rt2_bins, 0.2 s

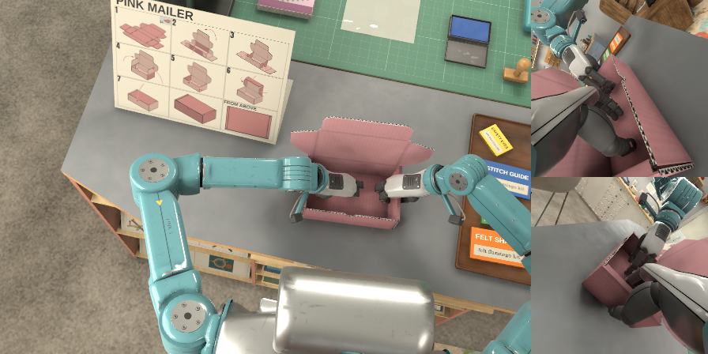R 496 -107 23, 9 0 -100, -7 100 0, 10, tips 16 36 123, 20 60 124, 4 61 123. L 482 30 18, 21 4 -98, -27 96 -2, 49, tips 15 -16 124, 20 -80 125, 4 -80 125. Base. Camera -19 97 1283, 37 8 -93, 22 -97 1

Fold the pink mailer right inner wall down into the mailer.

0 128 128 128 128 128 128 255 128 131 127 128 127 128 128 126 128 128 128 128 128 128 128 135 127 129 129 128 128 129 128 128 128 128 128 128
